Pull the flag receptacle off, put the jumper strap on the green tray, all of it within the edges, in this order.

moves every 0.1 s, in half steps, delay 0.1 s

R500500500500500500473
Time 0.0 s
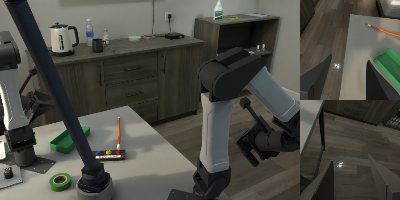C525 R570620447472553580577463551075 L401622506572554543545510411075

R490502499499494496500
R476506499495486489500
R454510500491474479500
R431514503486462470500
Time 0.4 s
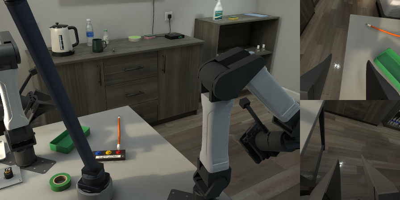C525 R570620447471554579576462553048 L401622506572554543545510411075

R412516507486450456500
R402518510485442446500
R400520511484436435500
R402520512487434428500
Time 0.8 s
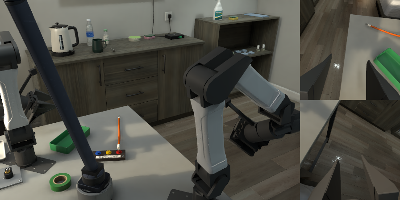C525 R557621450465563569552452570048 L401622506572554543545510411075

R406520512490436424500
R410522509494440425500
R414522509495446427500
R422520512497450427500
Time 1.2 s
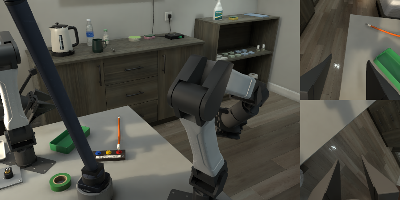C525 R540621452466575556505442581048 L401622506572554543545510411075

R425516521503454426500
R428510529510456425500
R427506535516456423500
R422502538522456426500
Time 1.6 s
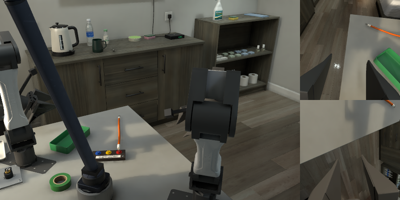C525 R523623452474584548461446574048 L401622506572554543545510411075

R416500542526454427500
R406504542528452427500
R396508537532448427500
R389510530535444428500
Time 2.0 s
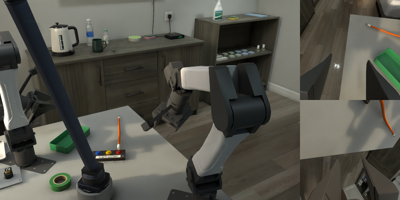C525 R506625453486586549424459551048 L401622506572554543545510411075

R384508523539442432500
R379510517540440437500
R380512511539444445500
R387514504536450454500
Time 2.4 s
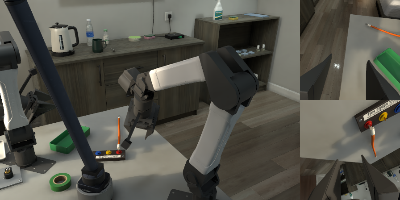C525 R487629452494582556403481517048 L401622506572554543545510411075

R407510500531460466500
R430502499523470477500
R453494504518482486500
hold
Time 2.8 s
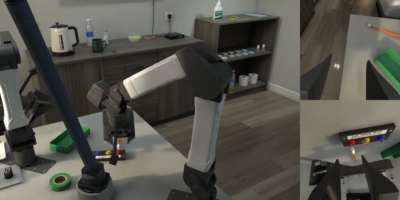C525 R473633448494577563400498493048 L401622506572554543545510411075

R482488514510496497500
hold
hold
R488498513503502504500
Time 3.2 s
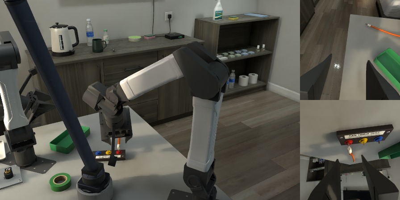C525 R472633448495575565400500491048 L401622506572554543545510411075

R486506514501506510500
R488522519498512514500
R489540521496514516500
R495552522
R502560518495508507500
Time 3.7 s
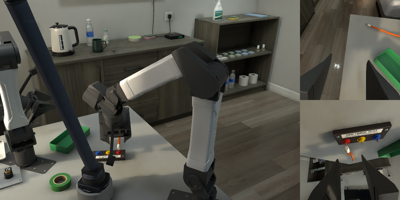C525 R471633450494575566400497494048 L401622506572554543545510411075

R502554512496502501500
R501540510496500501500
R499528508498498500500
hold
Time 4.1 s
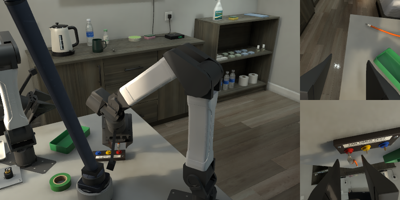C525 R472640452495576565400496498048 L401622506572554543545510411075

hold
R504514501498498498460
R504514499498498498460
R506516499496498498461
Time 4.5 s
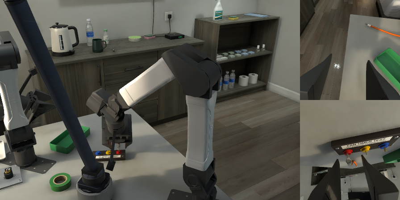C525 R472641453494576565400495497039 L401622506572554543545510411075

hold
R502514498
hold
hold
